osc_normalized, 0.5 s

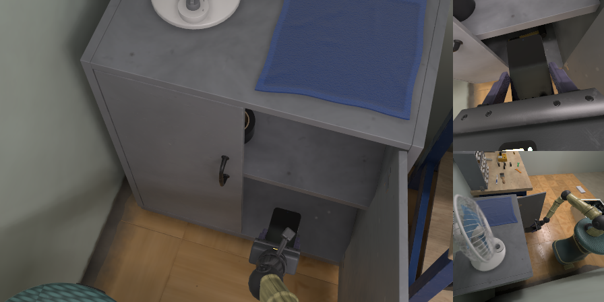R 506 -281 542, 72 0 -70, 1 -100 1, 72. Camera 13 -318 1968, 43 15 -89, 30 -95 -2

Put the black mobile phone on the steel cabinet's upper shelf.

[0.000, 0.003, -0.149, 0.000, 0.000, 0.000, -0.13]
